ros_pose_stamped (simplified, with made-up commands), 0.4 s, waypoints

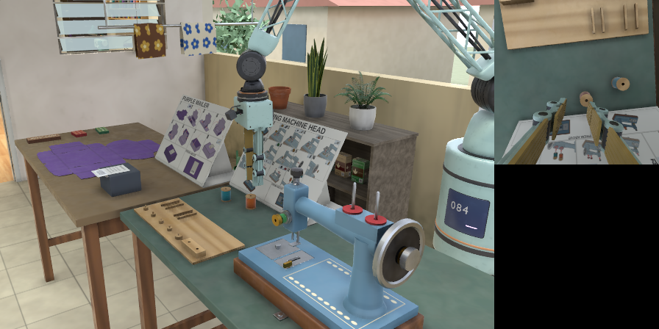R 570 -448 122, -3 0 -100, -25 -97 0, 45. Base. Camera 1348 634 610, -54 -78 -32, -82 57 -1
pose: {position: {x: 0.5704, y: -0.4481, z: 0.1217}, orientation: {x: 0.992, y: -0.127, z: -0.013, w: 0.000}}
gripper: {position: 0.0446}
base: {forward: 0.0000, left: 0.0000, turn_left: 0.000}

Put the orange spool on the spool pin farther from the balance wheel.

pose: {position: {x: 0.5650, y: -0.4729, z: 0.0787}, orientation: {x: 0.984, y: -0.177, z: -0.001, w: -0.003}}
